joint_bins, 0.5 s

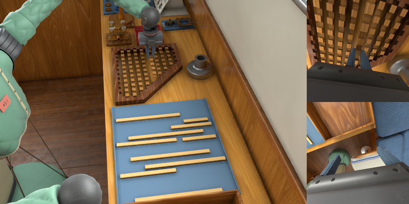R joints 7 105 7 111 109 -97 22, 567 -608 1075, 0 0 -100, 0 -100 0, 110. L joints 121 59 -121 110 104 -81 142, 723 358 923, 0 0 -100, 99 11 0, 15. Torso joints 509. Base. Camera 706 -941 1871, 2 71 -70, 100 -2 0

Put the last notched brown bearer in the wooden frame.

128 128 128 128 128 128 128 255 126 135 125 127 124 130 122 0 128 128 128 128
